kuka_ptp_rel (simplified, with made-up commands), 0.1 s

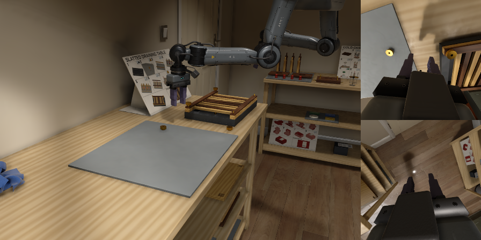R joints -14 8 10 114 -5 -83 3, 408 -377 144, 29 -20 -94, -10 -98 18, 40. L joints 6 3 39 90 -7 -96 -44, 385 503 98, 0 0 -100, -22 -98 0, 40. Torso joints 669. Base. Camera -403 1560 469, 56 -76 -32, -80 -59 0

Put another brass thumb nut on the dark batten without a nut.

R: PTP_REL {A1 -0.03, A2 -0.01, A3 0.05, A4 0.02, A5 -0.02, A6 0.00, A7 -0.03}
L: PTP_REL {A1 1.29, A2 1.94, A3 1.69, A4 -2.87, A5 0.06, A6 0.64, A7 -0.48}
